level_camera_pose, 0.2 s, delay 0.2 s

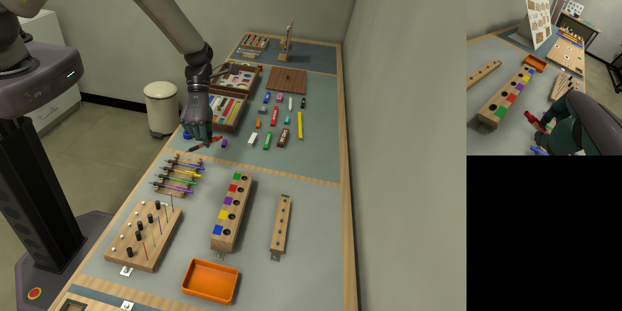R -43 517 673, 23 97 -6, -24 0 -97, 0, tips 15 36 124, 16 58 125, 7 45 63, -10 43 56, -22 42 51. Base. Camera 649, 3 64 77, 100 -5 0
R489629418523597494476500403000t500500500i500500500m500500500r500500500l500500500 B500500500

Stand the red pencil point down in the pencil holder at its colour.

R496623410552584486475500403000t502511497i502490497
